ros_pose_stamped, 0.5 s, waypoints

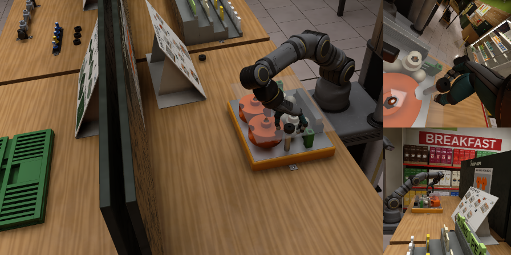R 371 307 141, 0 0 -100, -92 39 0, 45, tips 12 10 105, 17 68 106, 3 68 105. Base. Camera 757 1114 949, -9 -74 -67, -98 19 -8
pose: {position: {x: 0.3709, y: 0.3068, z: 0.1413}, orientation: {x: 0.552, y: -0.834, z: 0.000, w: 0.000}}
gripper: {position: 0.0450}
thumb: {thumb_x: 0.0122, thumb_y: 0.0104, thumb_z: 0.1046}
index: {index_x: 0.0173, index_y: 0.0681, index_z: 0.1056}
middle: {middle_x: 0.0033, middle_y: 0.0681, middle_z: 0.1051}
base: {forward: 0.0000, left: 0.0000, turn_left: 0.000}

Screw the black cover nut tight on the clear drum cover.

pose: {position: {x: 0.3713, y: 0.3069, z: 0.1406}, orientation: {x: 0.429, y: -0.903, z: 0.001, w: 0.001}}
gripper: {position: 0.0279}
thumb: {thumb_x: 0.0128, thumb_y: 0.0182, thumb_z: 0.1046}
index: {index_x: 0.0173, index_y: 0.0581, index_z: 0.1056}
middle: {middle_x: 0.0033, middle_y: 0.0589, middle_z: 0.1051}
base: {forward: 0.0000, left: -0.0002, turn_left: 0.000}
